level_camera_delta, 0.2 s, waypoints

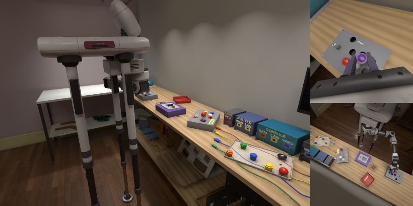R -96 421 1799, 26 73 64, 93 1 -38, 31. Base. Camera 525, -1 31 95, 100 3 0

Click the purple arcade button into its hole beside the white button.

R504507510500500500469 B500500500
